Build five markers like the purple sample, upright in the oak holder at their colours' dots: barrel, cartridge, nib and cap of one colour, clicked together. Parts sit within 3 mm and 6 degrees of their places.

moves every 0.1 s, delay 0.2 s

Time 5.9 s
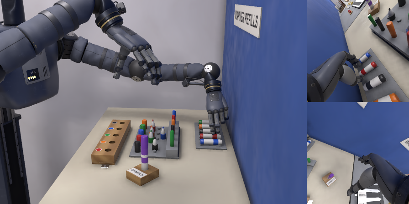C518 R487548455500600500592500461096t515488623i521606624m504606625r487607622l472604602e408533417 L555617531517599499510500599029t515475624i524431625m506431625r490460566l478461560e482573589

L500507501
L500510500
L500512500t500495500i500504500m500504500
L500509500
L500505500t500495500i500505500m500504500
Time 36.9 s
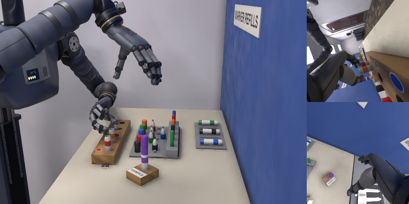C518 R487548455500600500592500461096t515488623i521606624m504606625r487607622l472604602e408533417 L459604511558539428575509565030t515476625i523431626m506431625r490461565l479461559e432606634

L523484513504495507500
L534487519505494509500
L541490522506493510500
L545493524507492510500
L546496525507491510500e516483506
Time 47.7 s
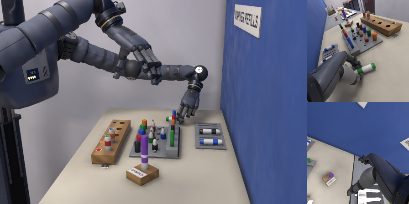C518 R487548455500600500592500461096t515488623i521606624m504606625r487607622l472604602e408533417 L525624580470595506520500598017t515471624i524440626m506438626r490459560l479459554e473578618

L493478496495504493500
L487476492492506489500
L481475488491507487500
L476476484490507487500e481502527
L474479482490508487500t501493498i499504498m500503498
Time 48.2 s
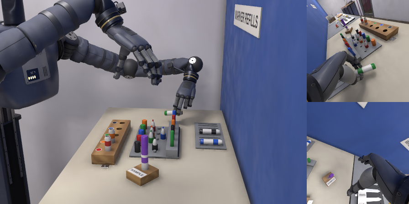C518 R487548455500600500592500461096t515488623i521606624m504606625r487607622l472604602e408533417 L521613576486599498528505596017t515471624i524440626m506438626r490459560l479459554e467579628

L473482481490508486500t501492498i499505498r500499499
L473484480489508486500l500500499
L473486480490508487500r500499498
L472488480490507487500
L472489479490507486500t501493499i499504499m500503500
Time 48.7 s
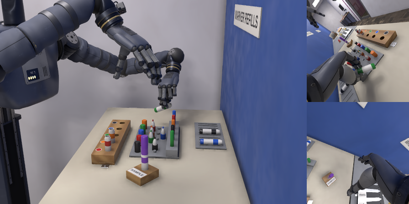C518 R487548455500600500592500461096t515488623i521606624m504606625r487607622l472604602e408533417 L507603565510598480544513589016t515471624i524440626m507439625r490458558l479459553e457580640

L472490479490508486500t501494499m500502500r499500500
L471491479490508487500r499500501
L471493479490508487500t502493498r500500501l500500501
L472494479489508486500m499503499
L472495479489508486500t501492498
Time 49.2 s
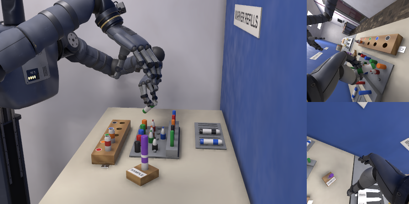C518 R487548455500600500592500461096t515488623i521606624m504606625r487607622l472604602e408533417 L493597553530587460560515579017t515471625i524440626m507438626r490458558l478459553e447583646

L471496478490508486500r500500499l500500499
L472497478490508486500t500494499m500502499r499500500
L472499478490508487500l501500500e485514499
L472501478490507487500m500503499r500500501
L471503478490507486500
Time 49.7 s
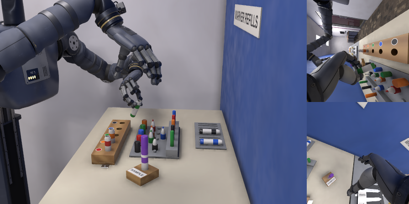C518 R487548455500600500592500461096t515488623i521606624m504606625r487607622l472604602e408533417 L478595541543567440574511566017t515471625i524440626m506439626r489458559l478459553e439590646

L472506479491508486500m500502499
L475509481491508487500
L479512483492506489500
L484515487494505492500
L490515492496504494500
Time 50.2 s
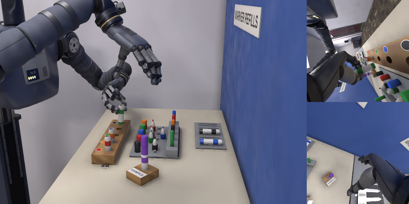C518 R487548455500600500592500461096t515488623i521606624m504606625r487607622l472604602e408533417 L464597529548544424584502555017t515471625i524440626m506439625r490458559l479459553e428600643

L495513496
L498510499
L499505500500500500500
hold
L500500500
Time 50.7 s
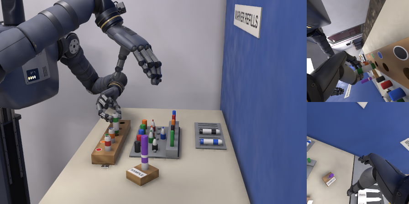C518 R487548455500600500592500461096t515488623i521606624m504606625r487607622l472604602e408533417 L461603527548538421586499552017t515471625i524440626m506439625r490458559l479459553e423603642

hold
L500500500499500500500
L500501500497500500500
L499502500495500500500
L499502501494500500500
L499502501494500500500
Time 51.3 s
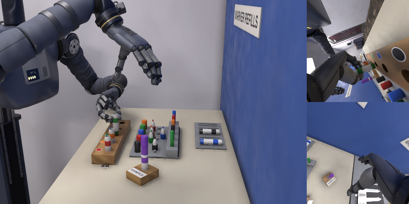C518 R487548455500600500592500461096t515488623i521606624m504606625r487607622l472604602e408533417 L461604527548535419586501552017t515471625i524440626m506439625r490458559l479459553e421603642

L500503500
L500505500
L500506500
L500506500
hold
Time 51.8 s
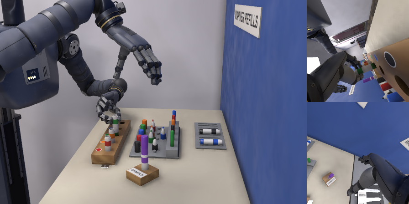C518 R487548455500600500592500461096t515488623i521606624m504606625r487607622l472604602e408533417 L461606527548531418586504551017t515471625i524440626m506439625r490458559l479459553e417605641

hold
hold
L500503500
L500507500
L500511500
L499513500501500500500t501495498i500503499
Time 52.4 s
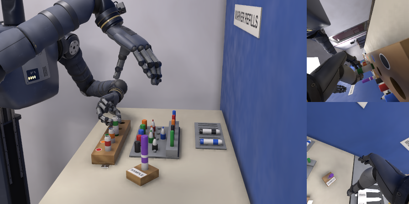C518 R487548455500600500592500461096t515488623i521606624m504606625r487607622l472604602e408533417 L461607527548531418586504551017t515471625i524440626m506439625r490458559l479459553e416605641

L499510500t500498500i500501500m500501500
L500506501t500501500i500499500m500499500
Lt500502500i500498500m500498500
L500501500t500503500i500496500m500496500
Lt500504500i500495500m500495500
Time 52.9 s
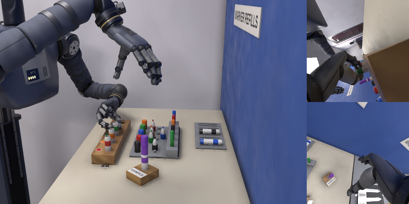C518 R487548455500600500592500461096t515488623i521606624m504606625r487607622l472604602e408533417 L461612527548531418586504551019t515472625i524439626m506438626r490458559l479459553e414606641

Lt500503500i500493500m500495500r500501503l500501502
Lt500501500r500502503l501502503
Li500498500r500502503
L500499500r500501503l500501502
L500494500l500500502
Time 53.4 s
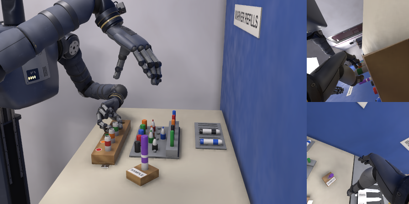C518 R487548455500600500592500461096t515488623i521606624m504606625r487607622l472604602e408533417 L461612527548531418586504551030t515476625i524431626m506431626r490460562l479461556e414606641

L500488500r500500502
L500480500r500500502l500500502
L501473500
L508473499502497503500r500499501l500499501
L516478498504494506500
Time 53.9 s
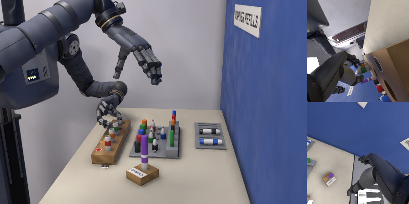C518 R487548455500600500592500461096t515488623i521606624m504606625r487607622l472604602e408533417 L461606527548531418586504551029t515476625i524431626m506431626r490460565l479462559e418604642

L528484497506492509500
L538488496508490511500
L544491495508489512500
L546494495508489513500
L546497495508489513500
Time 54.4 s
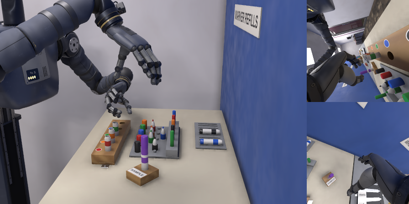C518 R486548455500600500592500461096t515488623i521606624m504606625r487607622l472604602e408533417 L475597526553547429577509563029t515476625i524431626m506431626r490459566l478461559e436601637

L545498495508489512500e533495476
L545500495509489512500e532494474
L546501496509489512500
L546502495508489512500
L546503495508488512500
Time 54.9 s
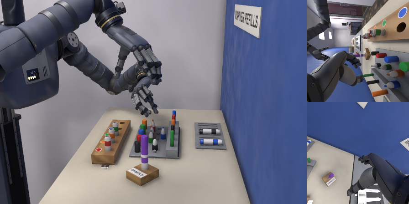C518 R486548455500600500592500461096t515488623i521606624m504606625r487607622l472604602e408533417 L500597524551569449559514579029t515476625i524431626m506431626r490459566l478461559e455598624

L546505495509488512500
L546506495509489512500
L545507495508489512500
L545509495508489512500
L545512495508489512500
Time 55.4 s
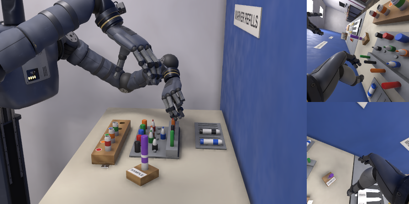C518 R487548455500600500592500461096t515488623i521606624m504606625r487607622l472604602e408533417 L525600522541587472538512592029t515476625i524431626m506431626r490459566l478461559e470590608

L544515495508489512500
L539517496508489510500
L533519496507491509500
L524519498506493507500
L515518499504495504500
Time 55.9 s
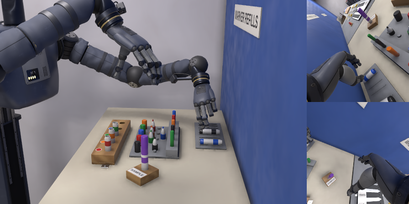C518 R487548455500600500592500461096t515488623i521606624m504606625r487607622l472604602e408533417 L547608520524597492517504598029t515476625i524431626m506431626r490459566l478461559e480577587

L508515500502497502500
L503511500
hold
L500502500
hold
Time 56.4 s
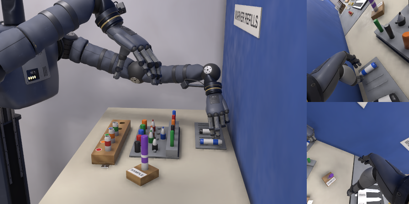C518 R487548455500600500592500461096t515488623i521606624m504606625r487607622l472604602e408533417 L553616520517598499511500599029t515476625i524431626m506431626r490459566l478461559e481573580

hold
L500504500
L500509500
L500514500
L501516500t500495500i500506500m500505500
L501513499t500494500i500507500
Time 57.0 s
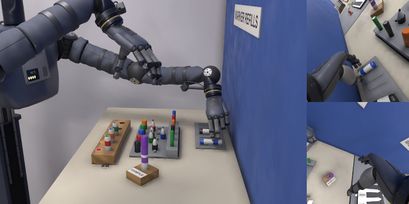C518 R487548455500600500592500461096t515488623i521606624m504606625r487607622l472604602e408533417 L553619520518598498511500599029t515476625i524431626m506431626r490459566l478461559e481574580

L500507499500499500500t500494500i500507500m500506500
L500503500t500495500i500507500m500506500
Lt500500499i500502500m500506500
Lt500496499i499504499m500501499
Lt501491498i499505498m500502498r500500498l501500499
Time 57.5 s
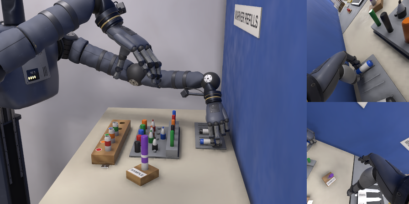C518 R486548455500600500592500461096t515488623i521606624m504606625r487607622l472604602e408533417 L553623519518598498510500600017t515471625i524439627m506438626r490459566l478461559e480575579

Lt501489498r500500497l501500497
L500501501500500500500i499506498m500504499r500500497
L500500501t501491498r500500497l500500497
L500496500r500500497
L501491501m499504498r500500497l500500498
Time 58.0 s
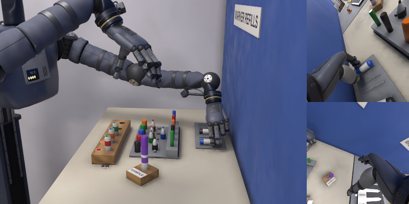C518 R486548455500600500592500461096t515488623i521606624m504606625r487607622l472604602e408533417 L553623519518598498510500600016t515470625i524439626m507438626r490460563l479461557e480575579

L505487502r500500497l500499498
L508487507
L505487518500501499500
L499489532r500499499l500499499
L490491543499501499500
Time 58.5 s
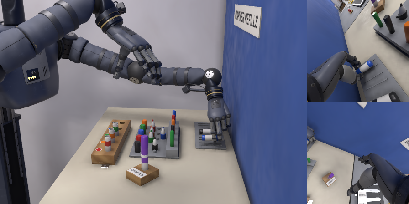C518 R487548455500600500592500461096t515488623i521606624m504606625r487607622l472604602e408533417 L555618522518598498510500599016t515470625i524439626m506439625r490460559l479460553e482572581

L484492549499501500500
L480494550500502500500r499499499
L478497548
L476499547500501500500
L475501547500501499500
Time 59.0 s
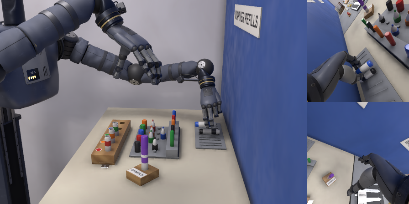C518 R487548455500600500592500461096t515488623i521606624m504606625r487607622l472604602e408533417 L548614546520598497513500599016t515470625i524439626m506439625r490458558l478459553e475581606

L473503547500502499500e475504548
L472505544
L473508539500501500500
L474510532500501500500
L478511523
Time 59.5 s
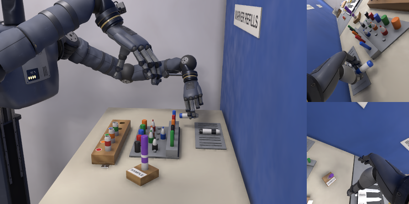C518 R487548455500600500592500461096t515488623i521606624m504606625r487607622l472604602e408533417 L534615570521598497515500599016t515470625i524439626m506439625r490458558l478459553e461584631

L482511516
L488510509
L493507504
L496508501
L499509500
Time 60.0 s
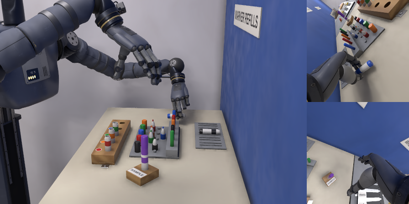C518 R486548455500600500592500461096t515488623i521606624m504606625r487607622l472604602e408533417 L525621580522598497516500599016t515470625i524439626m506439625r490458558l478459553e453584641

L500509500500501500500
L500507500t500493498i499504499m500502499
L500504500t500498500i500501500m500501500
Lt500501500i500499500m500499500
Lt500502500i500497500m500498500
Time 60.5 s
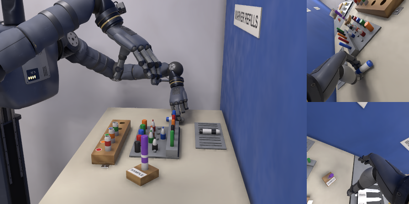C518 R487548455500600500592500461096t515488623i521606624m504606625r487607622l472604602e408533417 L524625580521598496516500599016t514470625i524439626m506438625r490458558l478459553e452585640

Lt501503500i500496500m500497500
Lt501504500i500495500m500496500
Lt501504500i500490500m500495500r500502503l500502502
Lt500502500i500490500r501503504l500501504
Lt500500499i500492500r500501506
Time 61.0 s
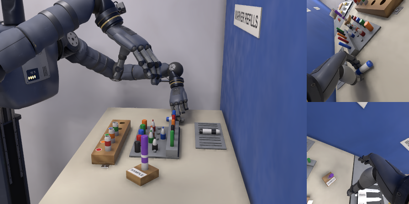C518 R487548455500600500592500461096t515488623i521606624m504606625r487607622l472604602e408533417 L524625580521598497516500599025t515475625i524436625m506434625r490458558l478459553e452585640

Lr500500504l500500503
Lr500499503
Li500499500r500500502l501500502
Li501500500
L500500500500500502500i501501500r500500501
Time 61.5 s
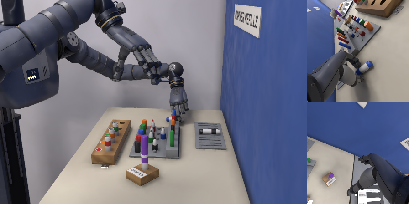C518 R487548455500600500592500461096t515488623i521606624m504606625r487607622l472604602e408533417 L524625580521598497516500599031t515476624i523428625m506431626r490460565l478460558e452585640

L501500500501500505500l500501501
L503499499502500509500i500502501
L504499499502499513500
L504498499502499516500i500502500
L504498499503500516500
L504498499503500516500
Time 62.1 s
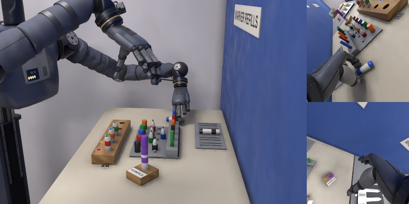C518 R487548455500600500592500461096t515488623i521606624m504606625r487607622l472604602e408533417 L525625580506600499516500599030t515476624i524430626m506431626r490460566l478461559e459585633

L503498500503500516500
L503498500502500514500
L503498499502500512500
L502499499502500509500
L501499500501500505500
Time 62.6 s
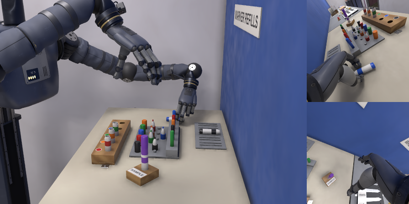C518 R487548455500600500592500461096t515488623i521606624m504606625r487607622l472604602e408533417 L526624580477597503516500599029t515476624i524431625m506431626r490460566l478461559e470581621

L500500500501500502500
hold
hold
hold
L500501500499501500500
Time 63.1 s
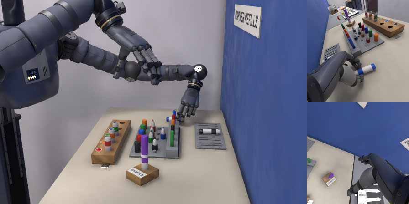C518 R487548455500600500592500461096t515488623i521606624m504606625r487607622l472604602e408533417 L526623580470595505516500599029t515476624i524431625m506431626r490460566l478461559e472580618

L500502501499502500500t500497500i499504500m500505500
L500502500500503500500t500496500i499505500
L500502500i500505500m500506500
L500501500500501500500t500496500i500505500m500506500
Li500505500m500506500
Lt500501500i500505500m500501500
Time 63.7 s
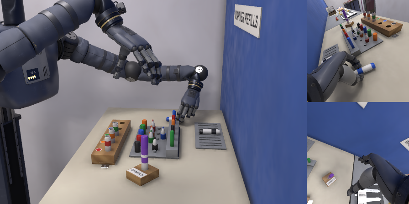C518 R487548455500600500592500461096t515488623i521606624m504606625r487607622l472604602e408533417 L526624580470595506519500598020t515472624i524436625m506437626r490460566l478461559e472580617

hold
L500501500t500494499i500501499m500503498
Lt501490498i499502499m500505498r500500497l501500497
L500499500
L500495500r500500497
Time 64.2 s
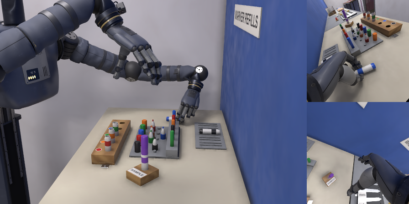C518 R487548455500600500592500461096t515488623i521606624m504606625r487607622l472604602e408533417 L526625580470595506519500598017t515472624i524440625m506440625r490460566l478461559e472580617

L499489500i500504499r500500497l501500498
L497484500497502497500l500500498
L495481498495504493500r500500497l500500498
L489478495493506489500
L483477492491507487500t500493498i499503499r500499498l500499498
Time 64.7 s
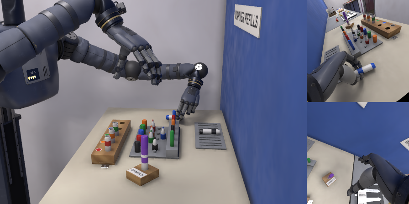C518 R487548455500600500592500461096t515488623i521606624m504606625r487607622l472604602e408533417 L525620580473596504521502598016t516471624i524440626m506440626r490460561l479461555e471580620

L478479490490507487500
L476481488490507487500
L474484487490508486500r500499499l500499499e478504525
L473486487489508486500
L473488486489508487500
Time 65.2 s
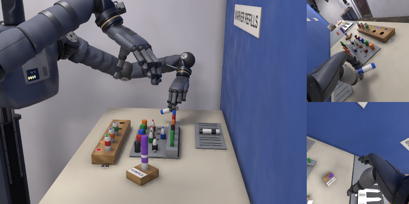C518 R487548455500600500592500461096t515488623i521606624m504606625r487607622l472604602e408533417 L516608574498599489535511593016t516471624i524440626m506440625r490459559l479460553e460583634

L473489486490507487500r499499499
L473491486490507486500
L472492486490508486500
L472493486490508487500
L472494485490508487500
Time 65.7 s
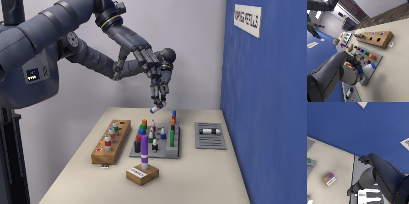C518 R487548455500600500592500461096t515488623i521606624m504606625r487607622l472604602e408533417 L502602566521593470552516584016t516471624i524440626m506440625r490458557l478459552e447586644

L473495485490507486500
L473496485490507486500
L472497485490508486500
L472498485490508487500
L473499485490508487500
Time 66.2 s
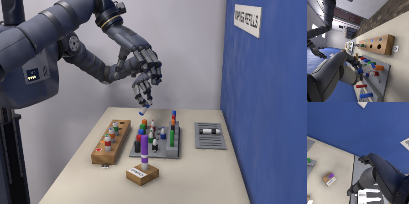C518 R487548455500600500592500461096t515488623i521606624m504606625r487607622l472604602e408533417 L487599557538578449567515573016t516471624i524440626m506440625r490458557l478459552e434593646

L473501485490508486500
L472502485490508486500
L473503485490507486500
L475505486491507487500
L478507487492506489500
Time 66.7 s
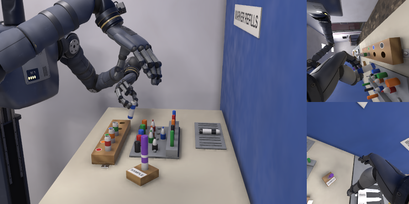C518 R487548455500600500592500461096t515488623i521606624m504606625r487607622l472604602e408533417 L473598548546555431580508560016t516471624i524440626m506440625r490458557l478459552e418604642

L483508490493505492500
L488509493495504494500
L492510495
L496509498500501499500
hold
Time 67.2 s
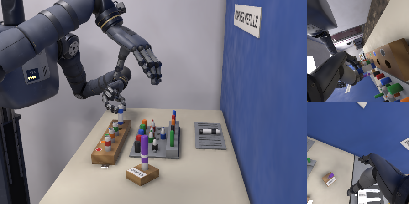C518 R486548455500600500592500461096t515488623i521606624m504606625r487607622l472604602e408533417 L463601542547538420586501551016t516471624i524440626m506440625r490458557l478459552e406608638

L500501500
hold
hold
L499501500
L499503500
L499505500
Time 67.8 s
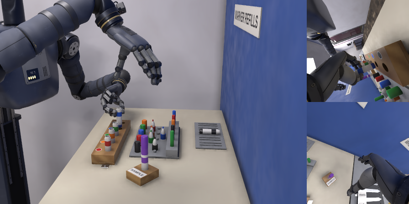C518 R487548455500600500592500461096t515488623i521606624m504606625r487607622l472604602e408533417 L463603542547538420586500551016t516471624i524440626m506440625r490458557l478459552e406609638

L500505500
L500505500
L500505500
L500504500
hold
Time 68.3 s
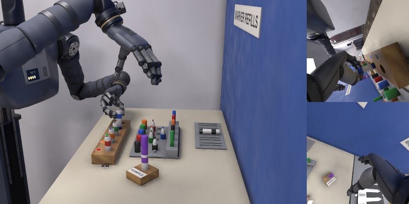C518 R487548455500600500592500461096t515488623i521606624m504606625r487607622l472604602e408533417 L463606542547538420586500551016t516471624i524440626m506440625r490458557l478459552e404609638

hold
hold
L499503500
L499507500500500499500
L499510500
L499511501499500499500t499495499i500502499m500504499
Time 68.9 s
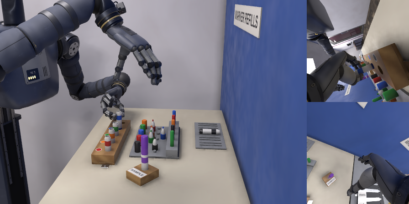C518 R487548455500600500592500461096t515488623i521606624m504606625r487607622l472604602e408533417 L462607542547538420586500551016t516471624i524440626m506440625r490458557l478459552e403609637

L499510501499500499500t500498500i500501500m500501500
L500507500500500499500t500501500i500499500m500499500
Lt500502500i500498500m500498500
Lt500503500i500496500m500497500
Lt500504500i500495500m500496500
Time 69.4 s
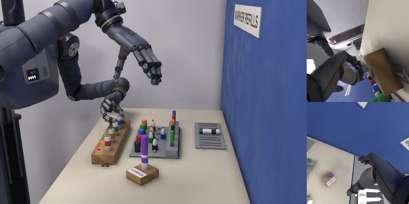C518 R486548455500600500592500461096t515488623i521606624m504606625r487607622l472604602e408533417 L462612542548536420586499551018t515472624i524439626m506439626r490458557l478459552e400610637

Lt500503500i500493500m500493500r500501504l500501503
Lt500501500i500495500m500495499l500501504
Ll500501503
L500499500t500499500r500500502
L500494500r500500502l501500502
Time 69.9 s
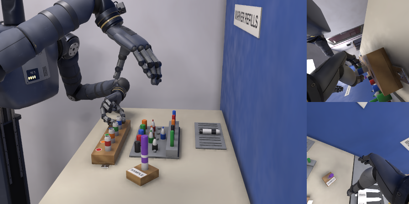C518 R487548455500600500592500461096t515488623i521606624m504606625r487607622l472604602e408533417 L462612542548536420586499551030t515476624i524431626m506432625r490459561l478460555e400610637

L500488500r500500502
L500480500r500500502
L501473500500499501500r500500502l500500502
L508473500502497503500r500500502
L517478500504494507500
